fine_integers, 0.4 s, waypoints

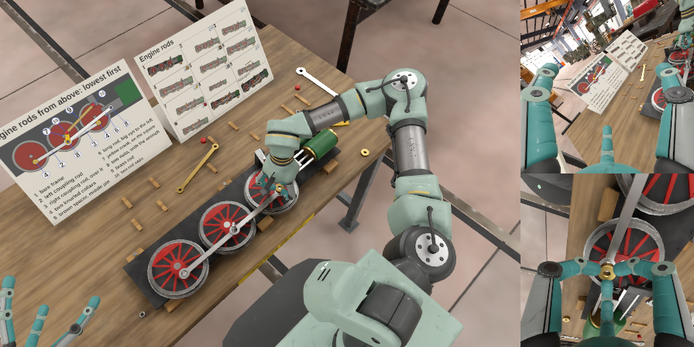R 428 -268 84, -1 0 -100, 98 -21 -1, 20, tips 0 -19 132, 16 9 132, -15 8 132. L 458 306 316, 68 -73 -7, -74 -68 -2, 142, tips 0 82 147, 71 -41 147, -71 -41 147. Base. Camera 38 170 1071, 39 -37 -84, -69 -73 0
42775,-26781,8435,-24354,-19726,32,2000,0,-1896,13238,1592,866,13198,-1487,808,13201,45848,30642,31596,18006,-8053,16897,14210,0,8201,14657,7110,-4103,14653,-7108,-4104,14653,0,0,0

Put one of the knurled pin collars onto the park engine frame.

42919,-26822,8370,-24379,-19709,13,521,0,-1547,13044,1034,559,12883,-937,496,12887,45904,30680,31556,18023,-8054,16877,14210,0,8202,14656,7111,-4104,14652,-7110,-4105,14652,19,-17,-3
